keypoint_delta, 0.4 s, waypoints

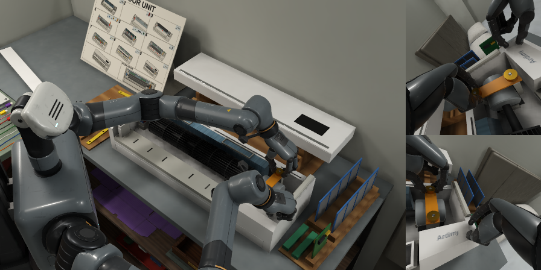R 210 1019 739, -2 99 17, 99 0 10, 5, tips 16 31 124, 25 61 125, 6 44 75, -13 40 67. L 243 1024 905, 3 100 2, -86 1 52, 15, tips 22 -29 123, 25 -62 126, 6 -58 124, -13 -42 57. Base. Camera 1165, 0 69 72, 100 0 0

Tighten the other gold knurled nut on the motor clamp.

R501507500503500501494500500t501500500i500501500m500500500r500500501 L501501499514500493485500502t500459479i498529486m500518490r500499500 B500500500
